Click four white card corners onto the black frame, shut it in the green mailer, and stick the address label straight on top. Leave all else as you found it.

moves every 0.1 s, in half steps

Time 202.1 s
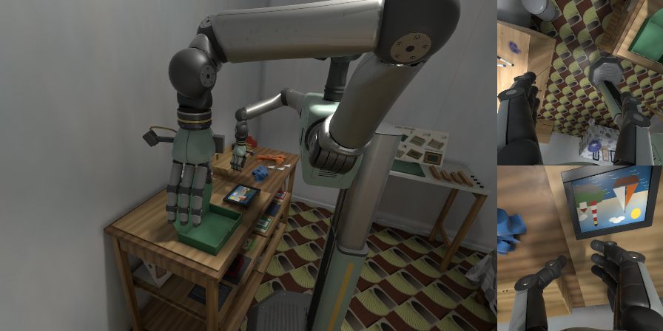C525 R496659574500600500449500414036t500471645i523525646m500525646r477525646e558557598 L478568354500600500514500599126t500576645i523426647m500426647r477426647e553489340

hold
Rr500502500 B500497497
B498487490
B496474480
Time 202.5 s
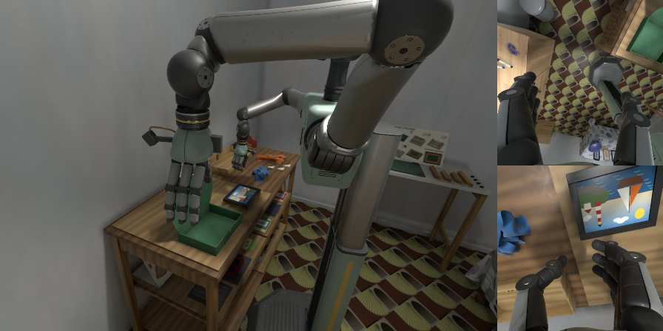C525 R500659578500600501447501415037t500471645i523526647m500527647r477527647e561557600 L477569358500600500516500599126t500576645i523426647m500426647r477426647e553489342

B495461470
B493451462
B491443456
B491442455
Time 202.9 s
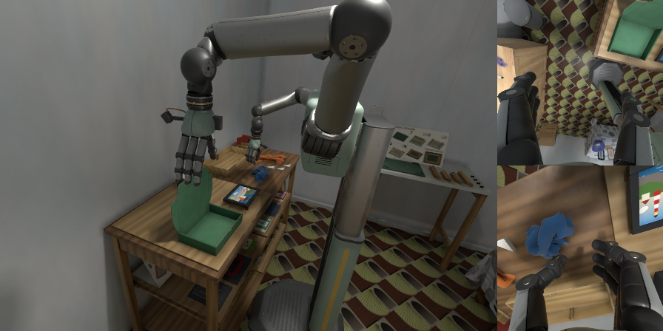C525 R522660610500600500437500422037t500471645i523527647m500527647r477527647e583557621 L474568395500600499527501596126t500576645i523426647m500426647r477426647e547489365

B491443455
B492449459
B493457465
B495467474
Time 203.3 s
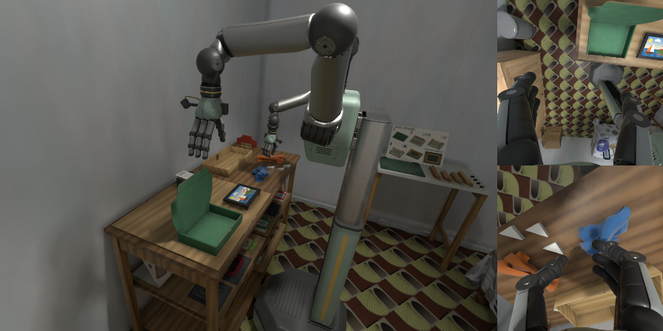C525 R548660636500600500429500430037t500471645i523527647m500527647r477527647e611557642 L475568429500600499538501592126t500576645i523426647m500426647r477426647e544489392

B497480484
hold
hold
hold
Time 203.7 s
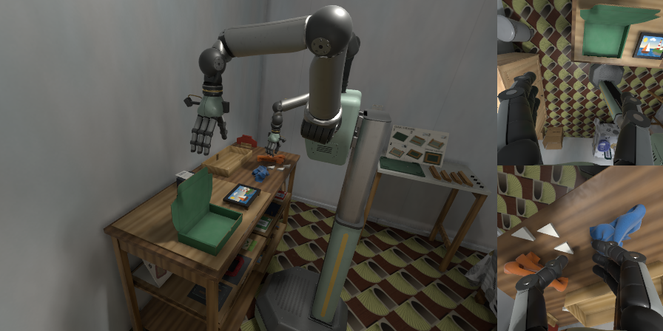C525 R552659639500600500428500431037t500471645i523527647m500527647r477527647e618557646 L475568433500600500540500592126t500576645i523426647m500426647r477426647e543489399

hold
hold
hold
hold
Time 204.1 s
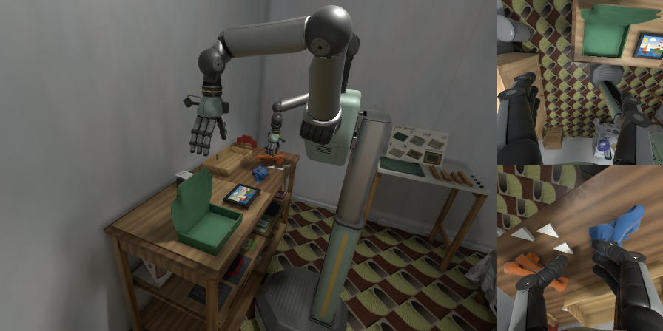C525 R552659639500600500428500431037t500471645i523527647m500527647r477527647e618557646 L475568433500600500540500592126t500576645i523426647m500426647r477426647e543489398

hold
hold
hold
R500510509502486499500
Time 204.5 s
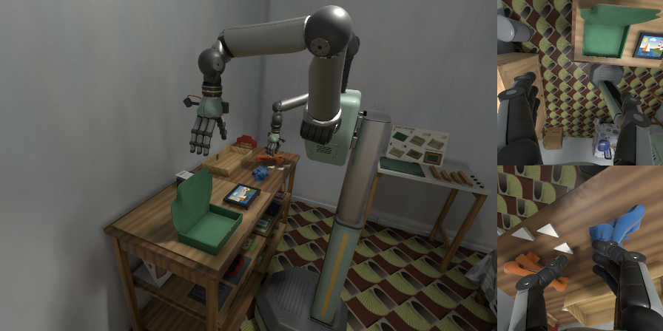C525 R552659639500600500428500430037t500471645i523527647m500527647r477527647e618557646 L475568433500600500540500592126t500576645i523426647m500426647r477426647e543489399

R502522521502470499500
R503532530502454499500
R501534536504440498500
R502536538504434498500
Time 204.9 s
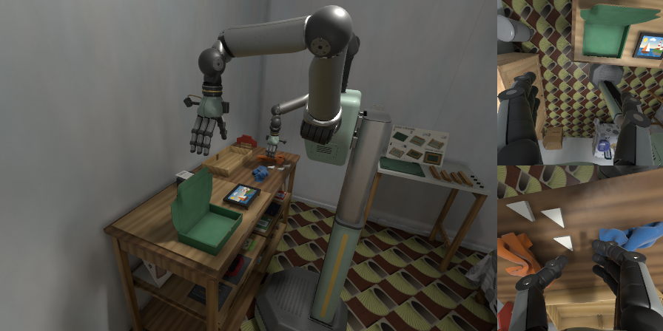C525 R552667647501600502459502409037t500471645i523527647m500527647r477527647e615558646 L475568433500600500540500592126t500576645i523426647m500426647r477426647e543489398

R500536534504434500500
R500536534504434500500
R502534533504436500500e482502501
R503528530504450500500
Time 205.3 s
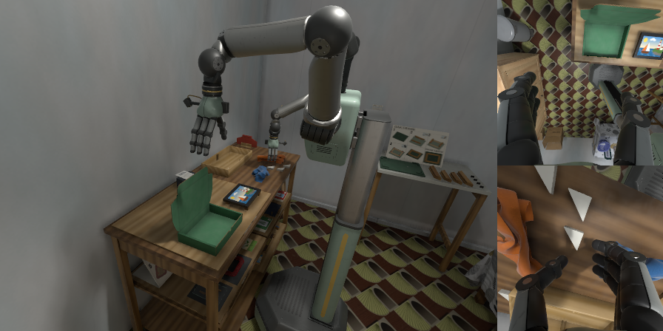C525 R552674653501600504501504400037t500471645i523527647m500527647r477527647e612560646 L475568433500600500540500592126t500576645i523426647m500426647r477426647e544489398

R500520525503466501500
R501512511501484502500
hold
R502498499
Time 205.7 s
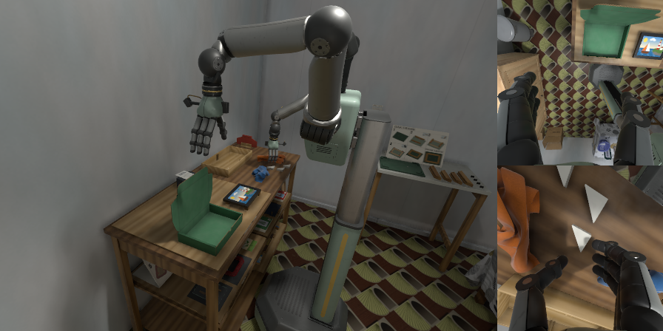C525 R552677657499600505516505401037t500471645i523527647m500527647r477527647e611560646 L475568433500600500540500592126t500576645i523426647m500426647r477426647e544489398

hold
R502500499
R503512496
R502524495
R501538493
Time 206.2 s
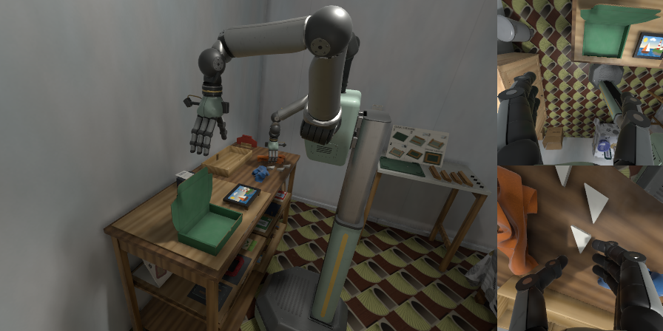C525 R552680656499600505516505401037t500471645i523527647m500527647r477527647e610561646 L475568433500600500540500592126t500576645i523426647m500426647r477426647e544489398

R501546493
R503550494
R503550496
R504540498
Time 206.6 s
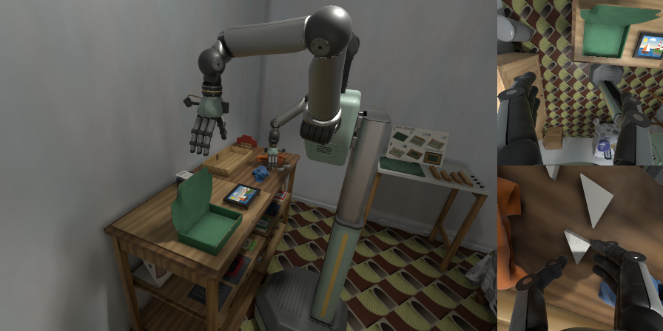C525 R552691655499600505516505401037t500471645i523527647m500527647r477527647e605566645 L475568433500600500540500592126t500576645i523426647m500426647r477426647e544489398

R501528497e491524496
R501512497
hold
R502500499
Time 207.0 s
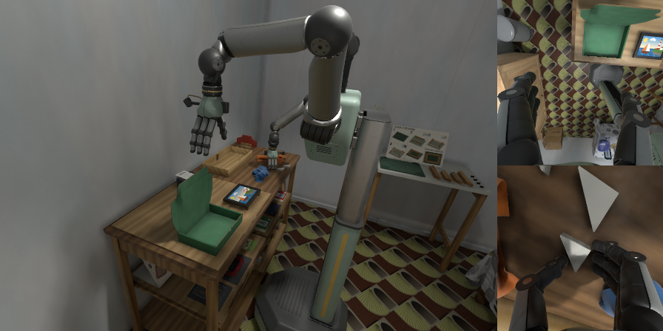C525 R552695655499600505516505401037t500471645i523526647m500527647r477527647e604569645 L475568433500600500540500592126t500576645i523426647m500426647r477426647e544489398

Ri500501500
hold
R502502499
R502506499
Ri500502500
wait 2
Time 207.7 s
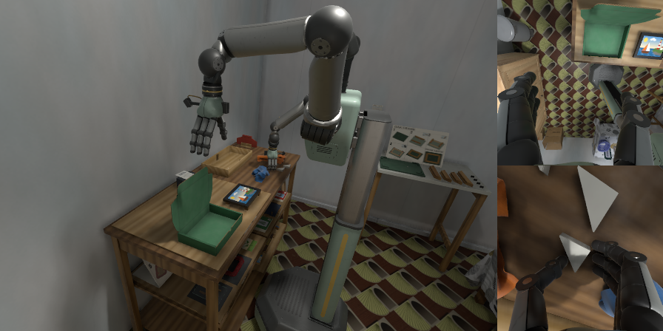C525 R552695655499600505516505401037t500471645i523526646m500526646r477526646e604569645 L475568433500600500540500592126t500576645i523426647m500426647r477426647e543489398

R501498502i500503501m500501501
R501492502t500502500i500501501m500500501r500499501
R502492499t500505500i500496500m500495500r500495500
Rt500509500i500491500m500491500r500492500
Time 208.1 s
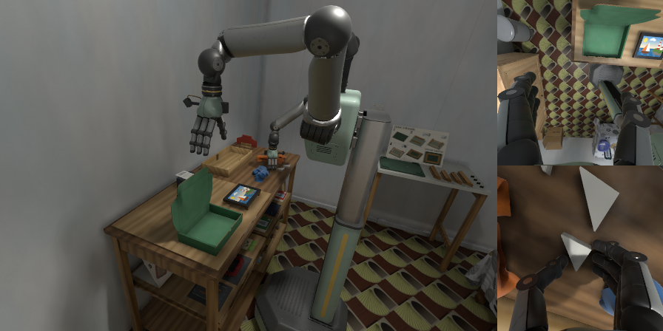C525 R552694655499600505516505401035t500473645i523527647m500526647r477525647e605569645 L475568433500600500540500592126t500576645i523426647m500426647r477426647e543489398

Rt500511500i500488500m500489500r500489500
R502496499t500502500i500499500m500499500r500499500
Rt500501500i500501500m500500499r500500499
Rt500500499i500501499m500501499
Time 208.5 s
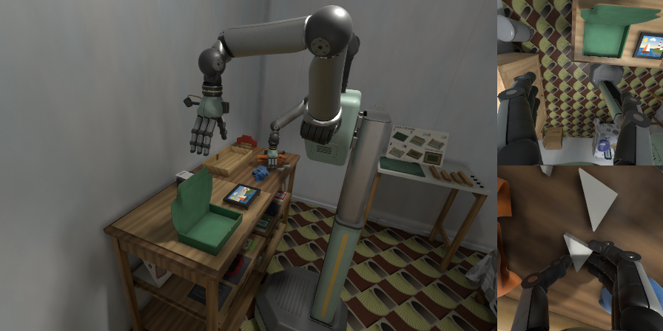C525 R552694655499600505516505401024t500478645i523522647m500520647r477519647e605569645 L475568433500600500540500592126t500576645i523426647m500426647r477426647e544489398

Rt500503499i500497500m500497500r500498500
hold
Ri500497500
hold
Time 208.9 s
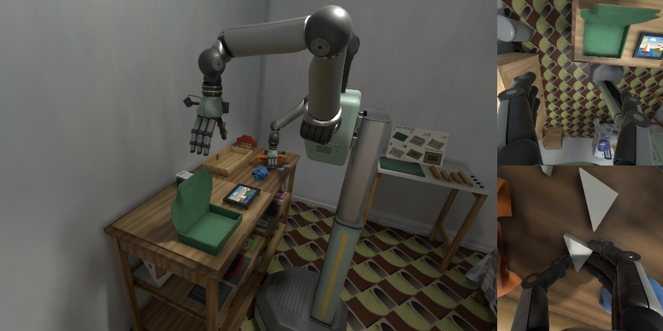C525 R552694655499600505516505401022t500479645i523521647m500519647r477518646e605569645 L475568433500600500540500592126t500576645i523426647m500426647r477426647e544489398

hold
R502492499m500499499
R502484499
R502472499
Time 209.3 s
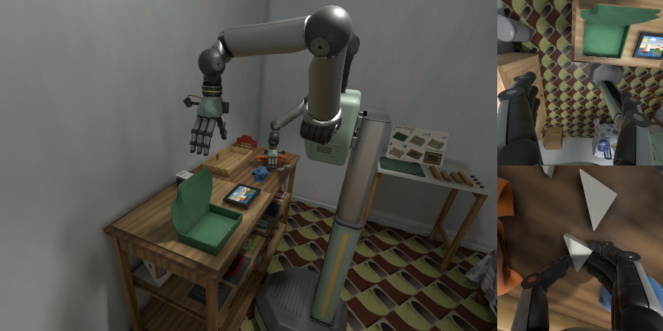C525 R552693655499600505516505401022t500479645i523521647m500519647r477517646e606568645 L475568433500600500540500592126t500576645i523426647m500426647r477426647e544489398

R501462497
R501454497
R502454499
R500472500
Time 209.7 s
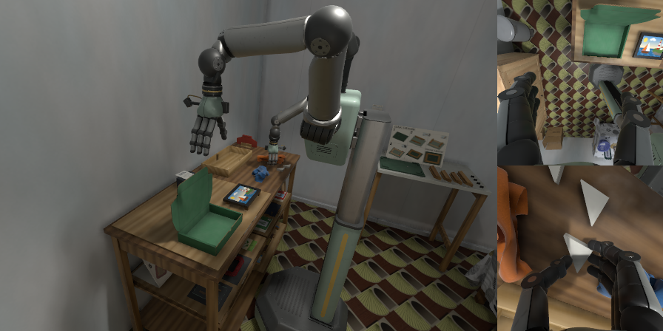C525 R552684655499600505516505401022t500479645i523521647m500519647r477517646e610564646 L475568433500600500540500592126t500576645i523426647m500426647r477426647e544489398

R502490499
hold
hold
R499470494500494500500
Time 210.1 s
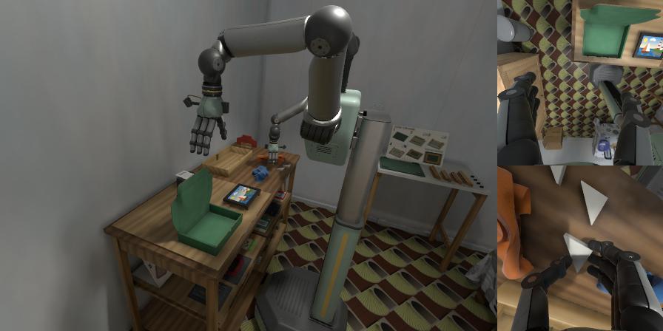C525 R552683655499600505516505401022t500479645i523521647m500519647r477517646e610564646 L475568433500600500540500592126t500576645i523426647m500426647r477426647e543489398

R496442488500484500500
R487432475502460499500
R476436459501438497500e492474502
R465450444499428498500e476476502
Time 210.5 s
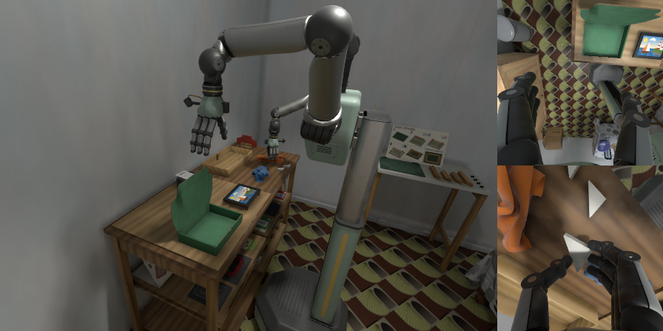C525 R549670650498600505542505410022t500479645i523521647m500519647r477517646e613559646 L476568433500600500540500592126t500576645i523426647m500426647r477426647e544489398

R459466436499426498500
R459482431501426497500
R456490431502426499500
R456494431500426500500
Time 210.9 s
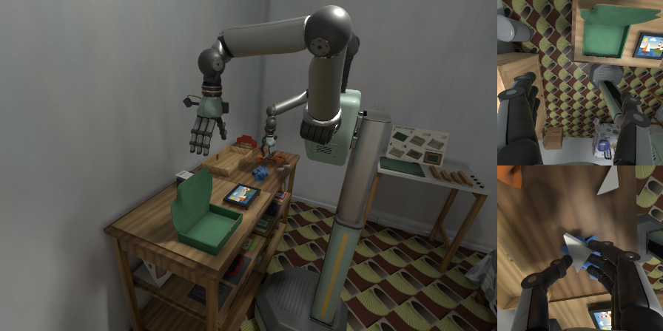C525 R539665636497600504584505446022t500479645i523521647m500519647r477517646e605557646 L475568433500600500540500592126t500576645i523426647m500426647r477426647e543489398

R457498428500426500500
R457498428502426499500
R455498429502426499500e427490487
R455498429502426499500
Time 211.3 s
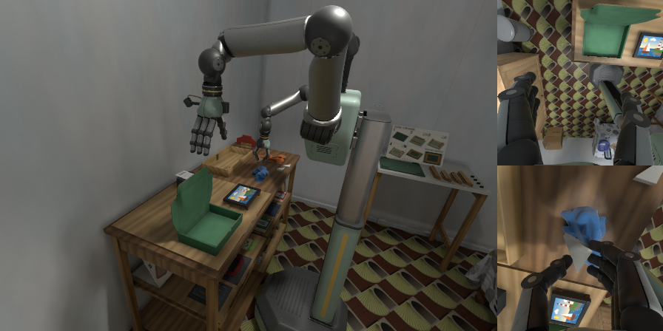C525 R529665621496600502600504499022t500479645i523521647m500519647r477517646e591556644 L475568433500600500540500592126t500576645i523426647m500426647r477426647e544489398

R455498429500426500500
R457500428500426500500
R457500428500426500500
R458498430502426499500
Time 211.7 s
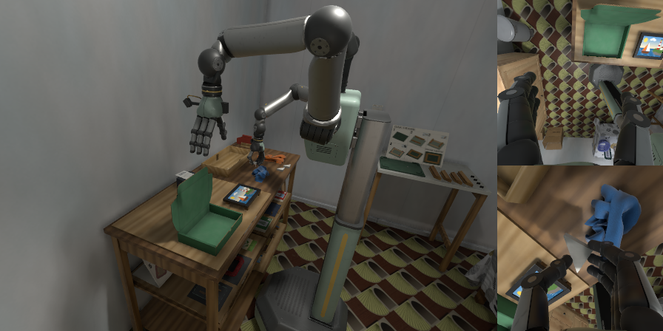C525 R519665605496600500585504552022t500479645i523521647m500519647r477517646e576555639 L475568433500600500540500592126t500576645i523426647m500426647r477426647e544489398

R456498431503426501500e425488461
R455500429501426502500
R458502430501426502500
R459508431501426502500
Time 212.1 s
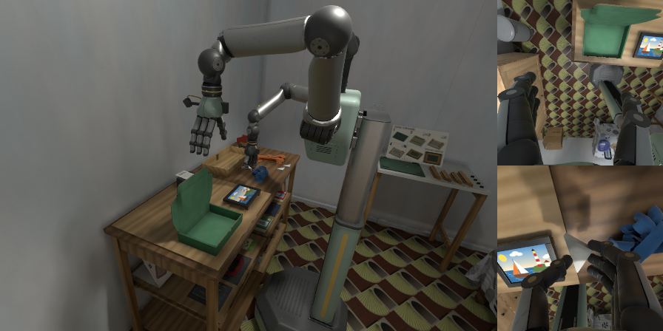C525 R509666590496600499544503590022t500479645i523521647m500519647r477517646e561553630 L475568433500600500540500592126t500576645i523426647m500426647r477426647e544489398

R458516434501426502500
R462530441500426500500
R467546447500430500500
R481554465501454502500
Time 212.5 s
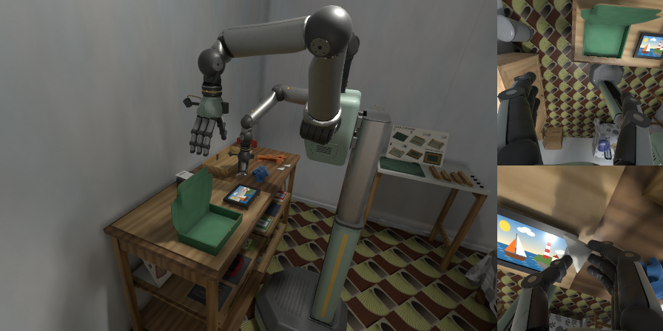C525 R501672577497600497491503600022t500479645i523521647m500519647r477517646e548556619 L475568433500600500540500592126t500576645i523426647m500426647r477426647e544489398

R491550484501480502500
R500532496
hold
hold
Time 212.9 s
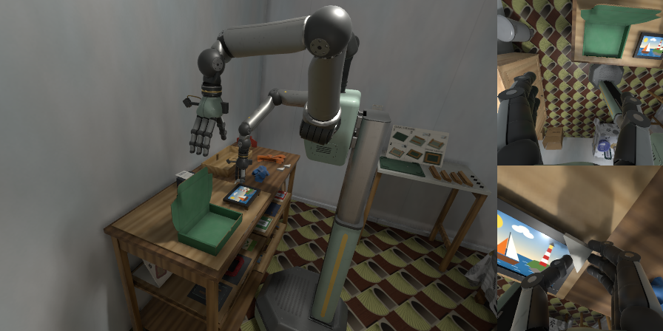C525 R499680574497600497482502598022t500479645i523521647m500519647r477517646e545561615 L475568433500600500540500592126t500576645i523426647m500426647r477426647e544489398

hold
hold
hold
R502498504
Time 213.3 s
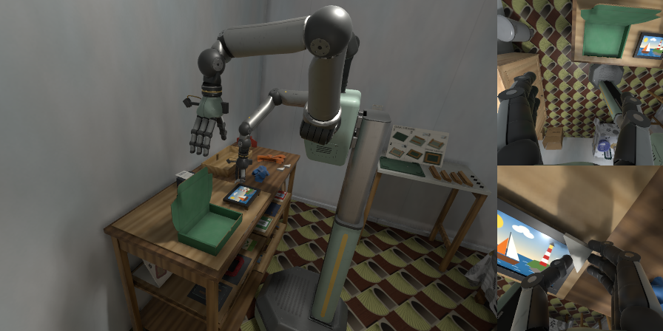C525 R499680574497600497482502598022t500479645i523521647m500519647r477517646e545560615 L475568432500600500540500592126t500576645i523426647m500426647r477426647e544489398

hold
R502498504
hold
hold
hold
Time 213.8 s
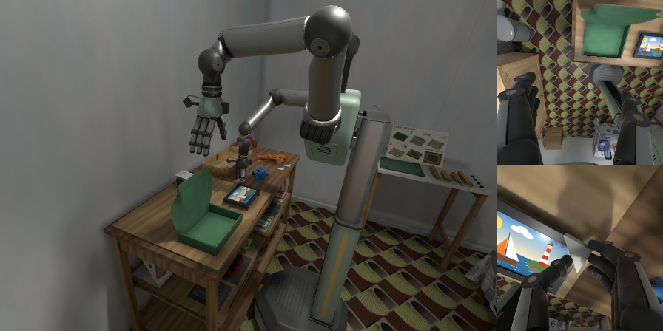C525 R499679575497600497482502598022t500479645i523521647m500519647r477517646e545560616 L475568433500600500540500592126t500576645i523426647m500426647r477426647e544489398

R504504500
R506510499
R506514499499502503500
R504516500
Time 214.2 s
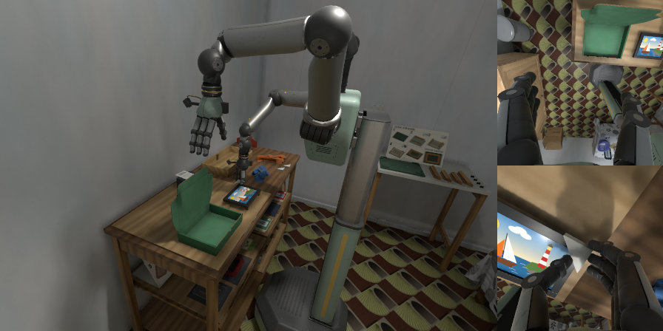C525 R500682575496600497483502599022t500479645i523521647m500519647r477517646e546562616 L475568433500600500540500592126t500576645i523426647m500426647r477426647e544489398

R505514502
R503510501501500502500
R503506496
R503504494
